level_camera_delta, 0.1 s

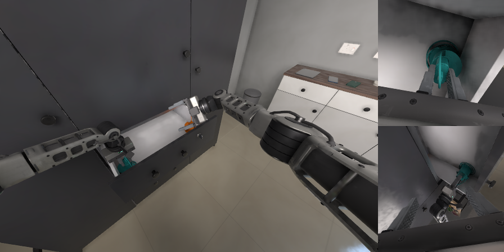R -55 368 458, -89 46 -1, 40 76 -51, 94. L -297 540 351, -4 100 5, -74 1 -67, 24. Base. Head 6 42. Camera 624, 0 67 74, 100 0 0

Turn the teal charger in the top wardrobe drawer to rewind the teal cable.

R500500500 L501500500499500502477 B500500500 E500500
